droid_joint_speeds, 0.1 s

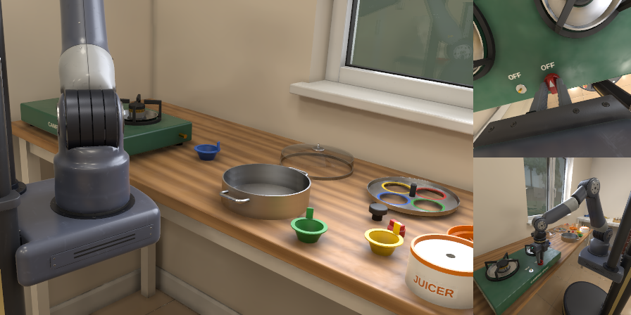R joints -65 42 75 0 63 60, 274 465 952, 0 1 -100, 10 -100 -1, 20. Torso joints 508. Base. Camera -429 -919 1350, 65 68 -33, 74 -67 5

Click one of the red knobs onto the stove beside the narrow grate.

[0.00, 0.00, 0.00, 0.00, 0.00, 0.00, 0.78, 0.000, 0.000, 0.000, 0.00]
